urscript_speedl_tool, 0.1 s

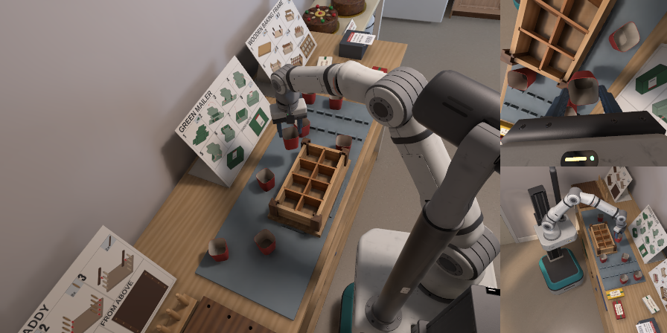R 6 858 795, 0 100 1, -99 0 -13, 55. Base. Camera 1033, -12 79 61, 99 15 0

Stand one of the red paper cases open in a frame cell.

speedl(in_tool([0.222, -0.111, 0.020, 0.03, -0.01, 1.58]), a=5)
rq_move(135)
set_base([0.000, 0.000, 0.00])
